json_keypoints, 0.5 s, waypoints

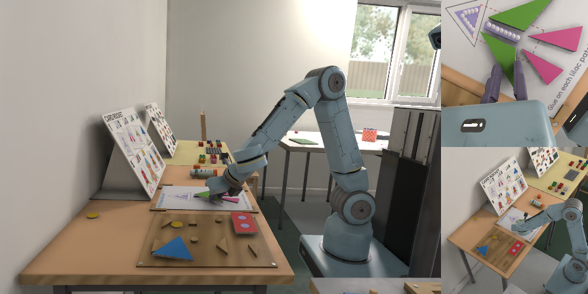R 507 8 25, 37 -51 -77, -82 -57 -1, 22. Base. Camera 571 870 349, -7 -98 -19, -100 6 6
{"arm": {"points": [462.2, 69.6, 117.8, 524.0, 19.8, 25.4, 489.7, -4.1, 24.9]}, "base": [0.0, 0.0, 0.000]}

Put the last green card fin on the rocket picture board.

{"arm": {"points": [462.9, 69.7, 110.2, 521.9, 18.0, 17.6, 492.1, -2.5, 17.2]}, "base": [0.1, 0.1, 0.000]}
